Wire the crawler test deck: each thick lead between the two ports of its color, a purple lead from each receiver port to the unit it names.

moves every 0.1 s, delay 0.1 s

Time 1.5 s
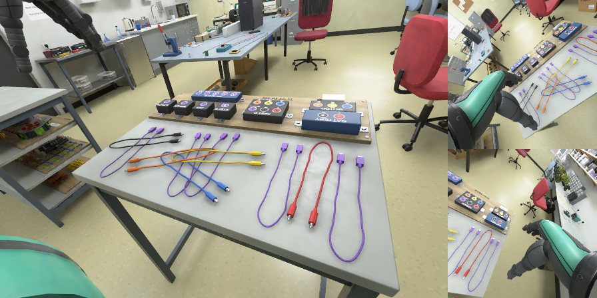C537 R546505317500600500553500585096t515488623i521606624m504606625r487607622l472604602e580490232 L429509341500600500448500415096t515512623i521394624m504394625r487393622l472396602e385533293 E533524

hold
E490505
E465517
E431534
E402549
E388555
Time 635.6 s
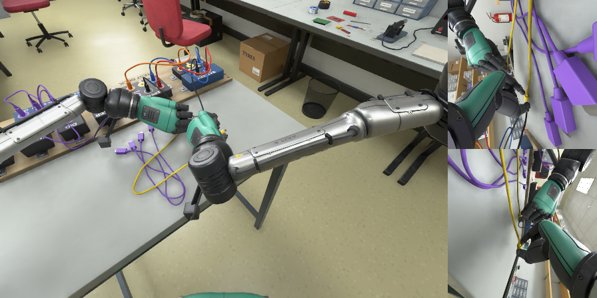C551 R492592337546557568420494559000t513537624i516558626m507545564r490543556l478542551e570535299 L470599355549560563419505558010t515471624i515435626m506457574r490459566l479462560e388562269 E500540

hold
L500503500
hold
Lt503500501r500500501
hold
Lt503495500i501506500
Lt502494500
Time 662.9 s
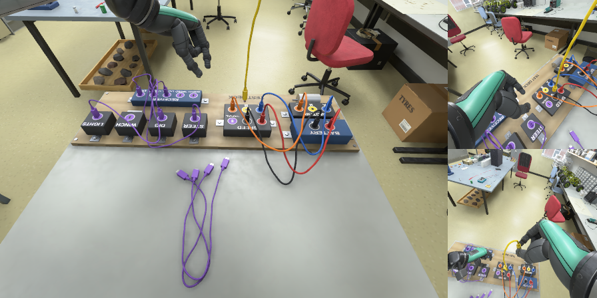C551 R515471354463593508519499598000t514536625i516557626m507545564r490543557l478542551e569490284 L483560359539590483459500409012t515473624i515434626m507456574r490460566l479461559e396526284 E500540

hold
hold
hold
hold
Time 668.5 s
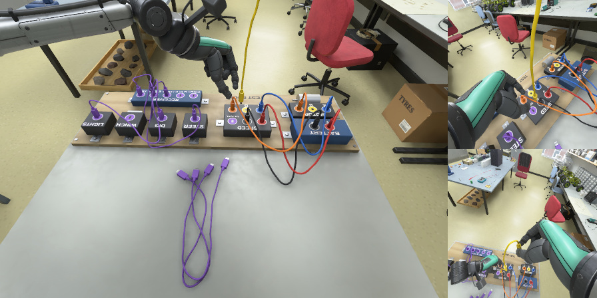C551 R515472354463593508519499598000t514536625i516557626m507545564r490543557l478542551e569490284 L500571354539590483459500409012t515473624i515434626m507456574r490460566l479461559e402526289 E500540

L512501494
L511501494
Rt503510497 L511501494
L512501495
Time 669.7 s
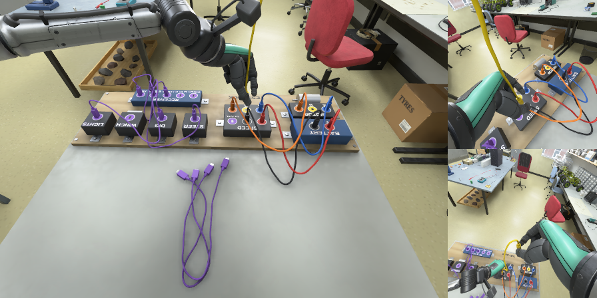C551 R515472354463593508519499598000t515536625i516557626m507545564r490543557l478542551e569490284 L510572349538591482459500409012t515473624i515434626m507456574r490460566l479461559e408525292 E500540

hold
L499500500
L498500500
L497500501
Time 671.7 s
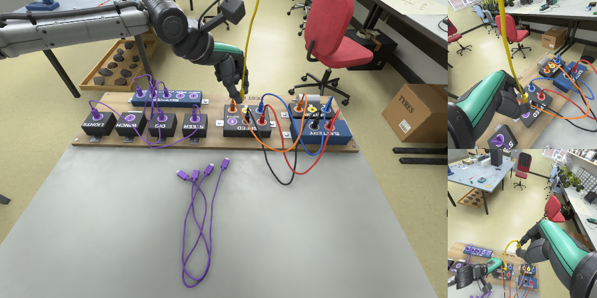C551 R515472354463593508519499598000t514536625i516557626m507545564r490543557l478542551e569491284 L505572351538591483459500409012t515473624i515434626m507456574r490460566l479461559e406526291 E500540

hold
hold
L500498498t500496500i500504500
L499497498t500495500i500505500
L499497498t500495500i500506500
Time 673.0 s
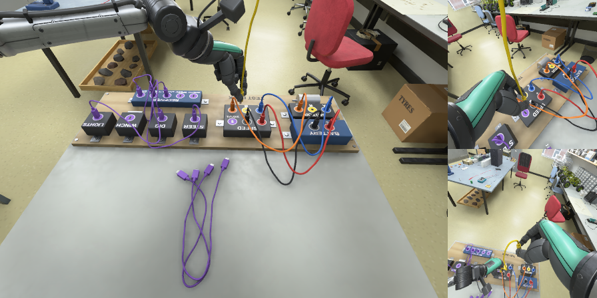C551 R515472354463593508519499598000t514536625i516557626m507545564r490543557l478542551e569491284 L505571351538591483459500409000t515466624i516444625m507456573r490460565l479461558e405526290 E500540

Lt502485495i503513495m500500497r500500497l500500497
Lt501491497i501508497m500500497
R501502500 L501500501t501493498i500507498m500500497r500500497l500500498
R503505501 L503500504m500500497l500499498
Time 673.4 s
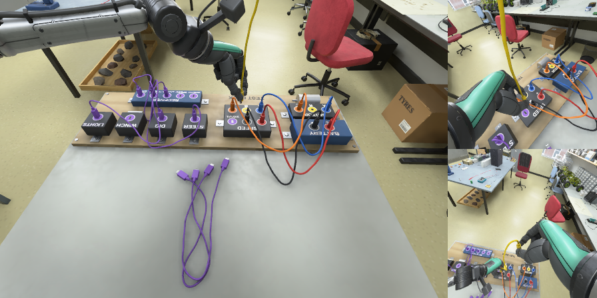C551 R515472354463593508519499598000t514536625i516557626m507545564r490543557l478542551e569491284 L505571351538591483459500409000t515465624i517444625m507456569r491460561l479461554e405526290 E500540

R505509503500499500500 L505500507m500500497r499500497
R508513504500497501500 L507501510500499500500m500500497r499499498l500499499
R509516504500496501500 L508502512500497500500
R510518504500495501500 L510503514499496500500
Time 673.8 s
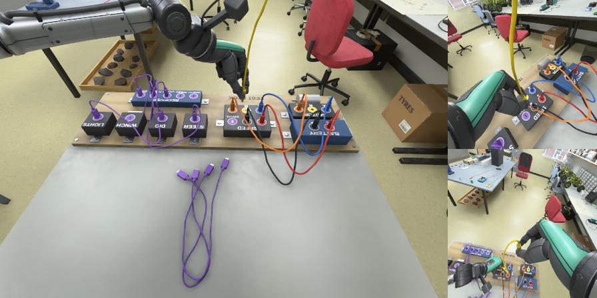C551 R517475355463592507518499598000t514536625i516557626m507545564r490543557l478542551e572493285 L507571354538591483459500409000t515465624i516444626m507456565r490460558l479460552e408526292 E500540

R509518505500495501500e517513501 L509507514499496499500i501508497m500499499r500499499l500499499
R510518505500495502500 L506512512499496499500
R509517505500496502500 L503516509499496500500
R508516504500496501500 L502516506499497500500
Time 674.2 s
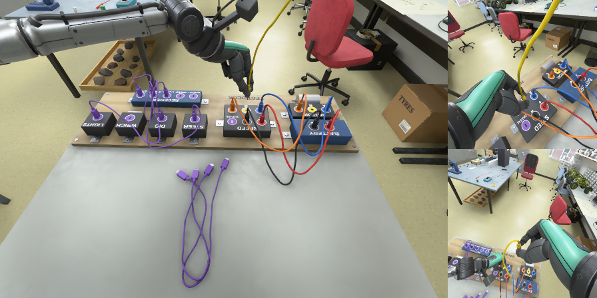C551 R520483357461592505511500599000t514536625i516557626m507545564r490543557l478542551e579499286 L510574359540590483464498407001t515465624i516444625m507455564r490458557l478459552e413528294 E500540

R507513503 L501514504500498500500
R506510502 L500512503e502502501
R503506501500499500500 L499510502
L500507502
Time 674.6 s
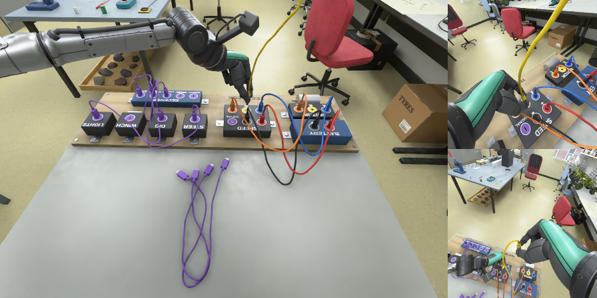C551 R523488358460591503508500600000t514536625i516557626m507545564r490543557l478542551e583504287 L510580361540590484467498406001t515465624i516444625m507455563r490458557l478459551e415530295 E500540

L500504501
L500502500
R500499499
hold
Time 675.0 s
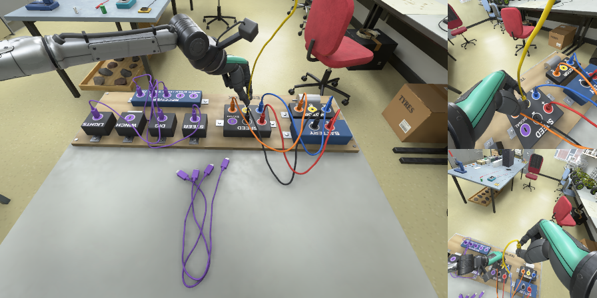C551 R524489359460591503507500600000t514536625i516557626m507545564r490543557l478542551e584504287 L510582362540590484467498406001t515465624i516444625m507455563r490458557l478459551e415530295 E500540

hold
L500501500
L499503500
L499505499
L500504499
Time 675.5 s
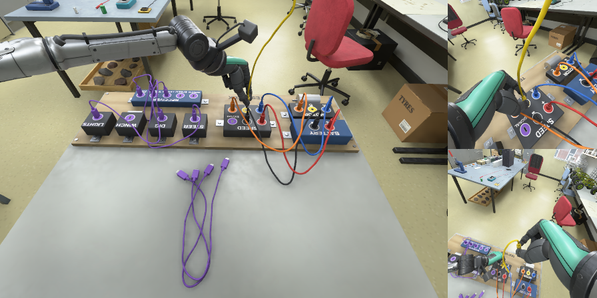C551 R524489359460591503507500600000t514536625i516557626m507545564r490543557l478542551e584504287 L510583362540590484467498406001t515465624i516444625m507455563r490458557l478459551e415531295 E500540

L500504500
L500504500
hold
hold
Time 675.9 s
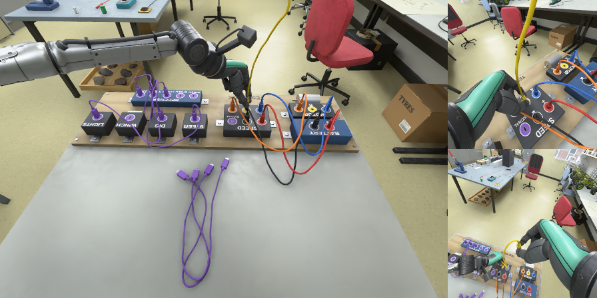C551 R524489359460591503507500600000t514536625i516557626m507545564r490543557l478542551e584504287 L510585362540590484467498406001t515465624i516444625m507455563r490458557l478459551e415531295 E500540

Lt500491497r500499499
Lt501489497i502510497
Lt501488496i502512496
L500502499500498500500t501485495i502515494
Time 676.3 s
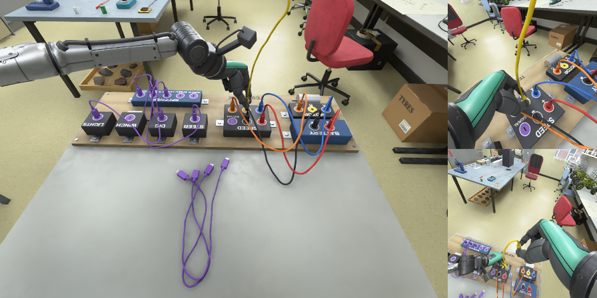C551 R524489359460591503507500600000t514536625i516557626m507545564r490543557l478542551e584504287 L510585361540590484467498406001t516465624i516444625m507455563r490458556l478459551e415532295 E500540

L500503499500494500500t501483494i503517493
L500504499500497500500t501482494i503518493m500500499
L500504500500506500500
L500505501
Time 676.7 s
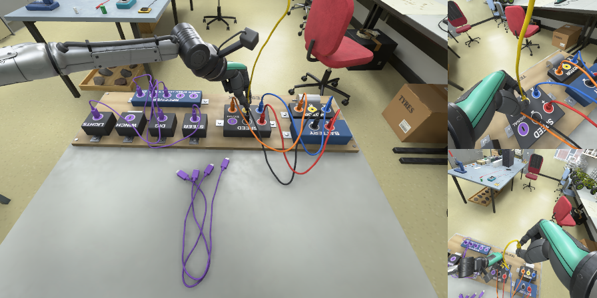C551 R524489359460591503507500600000t514536625i516557626m507545564r490543557l478542551e584504287 L510586361541590486471498404000t516465624i516444625m507455563r490457556l478459551e415531295 E500540

L500506500500499500500e501497500
L499506499500494500500
L500506499500498500500
L500506500499503500500
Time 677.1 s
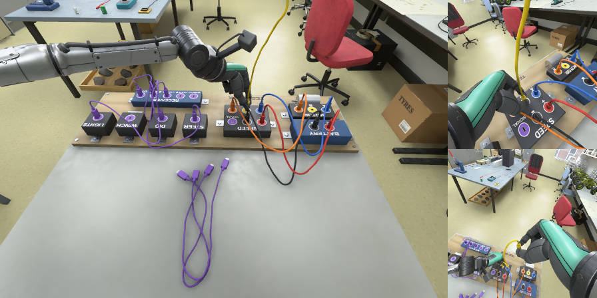C551 R524489359460591503507500600000t514536625i516557626m507545564r490543557l478542551e584504287 L510586362541590485469499405000t516464624i516444626m507455563r490457556l478459551e415531295 E500540

hold
hold
L499505499500500501500
hold
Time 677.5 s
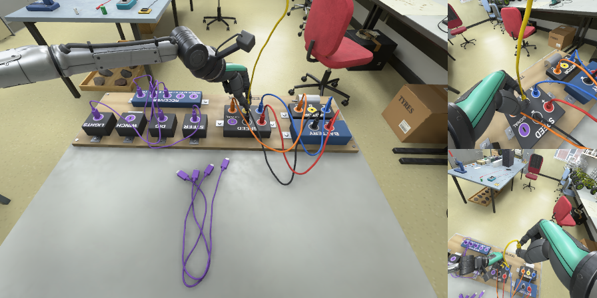C551 R524489359460591503507500600000t514536625i516557626m507545564r490543557l478542551e584505287 L510587362541590484467498406000t516464624i516444626m507455563r490457556l478459551e415532296 E500540

hold
hold
L499506499t500480492i504521490
L499507499t500478491i504523489
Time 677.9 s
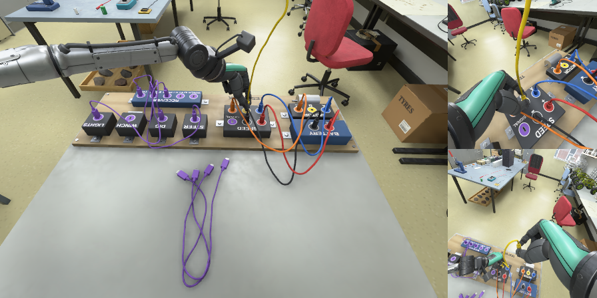C551 R524489359460591503507500600000t514536625i516557626m507545564r490543557l478542551e584505287 L510587362541590485467499405000t516464624i516444626m507455563r490457556l478459551e415532296 E500540

L498508498499498501500
L498508498499497501500r500499499
L499509499500499501500
L499510499500502501500
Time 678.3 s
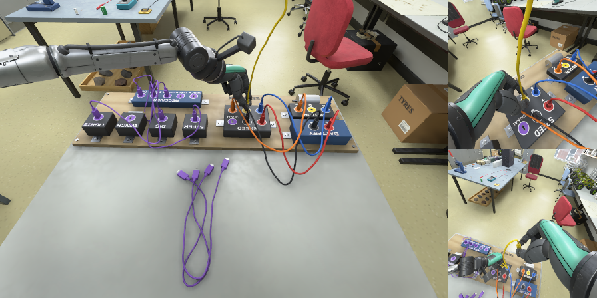C551 R524489359460591503507500600000t514536625i516557626m507545564r490543557l478542551e584505287 L510587362541590485470499405000t516464624i518445625m507455563r490457556l478459551e415531296 E500540

hold
L499510500
L499510500499501501500
hold
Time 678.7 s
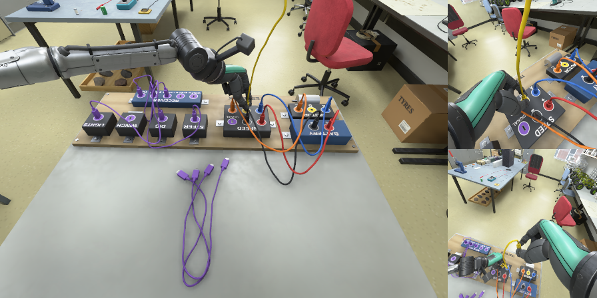C551 R524489359460591503507500600000t514536625i516557626m507545564r490543557l478542551e584505287 L510587362541590485468499405000t516464624i519445625m507455563r490457556l478459551e414532296 E500540

hold
hold
L498510500
L498512500t502476490i503525488
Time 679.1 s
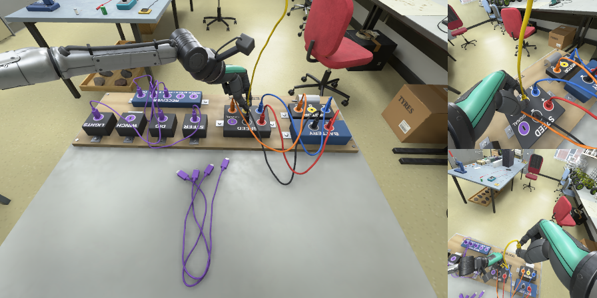C551 R524489359460591503507500600000t514536625i516557626m507545564r490543557l478542551e584505287 L510587362541590485467499406000t516464624i519445625m507455563r490457556l478459551e415532296 E500540

L498513500i503525487
L498513499
L497512499
L497513499
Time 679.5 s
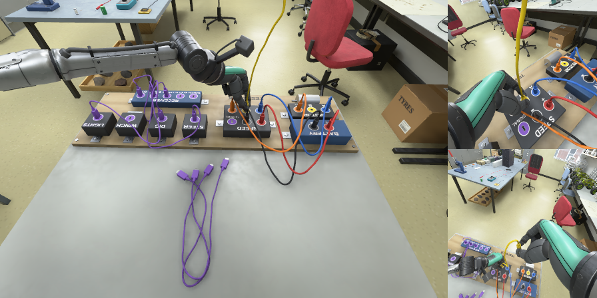C551 R524489359460591503507500600000t514536625i516557626m507545564r490543557l478542551e584505287 L510588362541590485467499406000t516464624i516444625m507455562r490457556l478459551e414532296 E500540

hold
hold
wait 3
R503506502 L498509499t500487496i502513495
R507511503 L499505500t500501500i500501500
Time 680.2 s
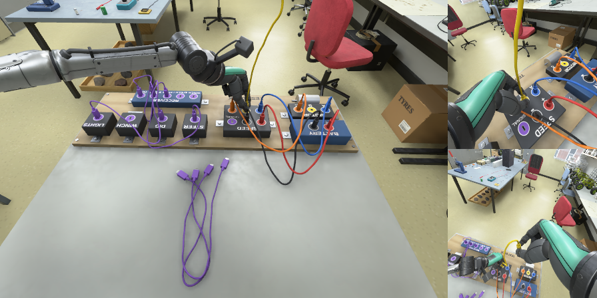C551 R524489359460591503507500600000t514536625i516557626m507545564r490543557l478542551e584505287 L510588362541590485467500406000t517463624i516444625m507455562r490457556l478459551e414533296 E500540

R512518504499499501500 L500503500i500499500
R515523504 L500501500t500502500i500499500
R519529504499497502500 L500498500t500502500i500499500
R522533504500495502500 L500495500t500502500i500498500
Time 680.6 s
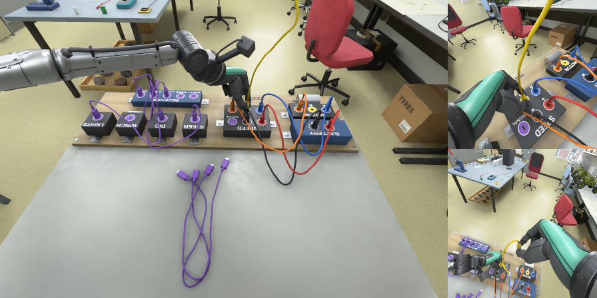C551 R528495359459591502506501600000t514536625i516557626m507545564r490543557l478542551e589509286 L510589361540590484467498406002t517466624i516442626m507455562r490457556l478459551e415532295 E500540

R526538505499493503500 L498491501t499507500i499492499m500501504r500502504l500501502
R529542506499491504500e525528487 L495485502t499506500i499492499r500501503l501502505e496491498
R530544506498490505500 L490476503t499504500i499494500m499501508r500502507l500501504
R530545506498490505500 L486468504r500500504
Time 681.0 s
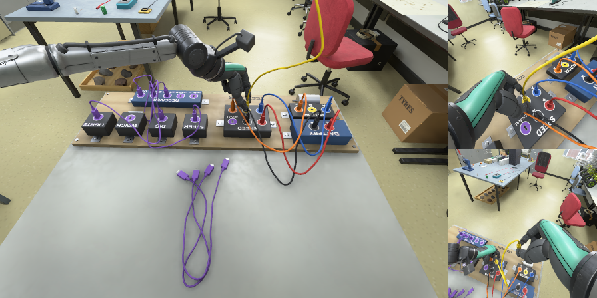C551 R538510362455589497497502600000t514536625i516557626m507545564r490543557l478542551e598520283 L509585362540590484467498406010t516471624i515435625m507456565r490458559l478460553e414531295 E500540

R528545505498489505500t501511497i502488496 L483461505r500500504l500500502
R526546505499489505500t501510497i502489496 L479457505t499500500i500501500m500500502r500500502
R523548505499490506500t501511497i502488496m500500499r500500499 L473457500m500500502r500500502e483484490
R519550504498490506500t501510497i502490496 L466461493m500500502l500500502e475486485
